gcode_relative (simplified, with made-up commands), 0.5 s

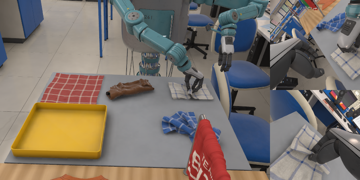R 521 174 19, 0 1 -100, 0 100 1, 0, tips 13 33 125, 17 48 125, 4 49 125. L 503 294 143, 2 0 -100, -100 0 -2, 40, tips 15 -19 124, 21 -74 125, 5 -74 125. Base. Camera 1530 -127 685, -83 2 -56, -1 100 5

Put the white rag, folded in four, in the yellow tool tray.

T1 G91 G1 X0.0 Y0.0 Z31.9 A0.0 B0.0 C0.0 S0.0
T2 G91 G1 X0.0 Y0.0 Z0.0 A0.0 B0.0 C0.0 S39.7
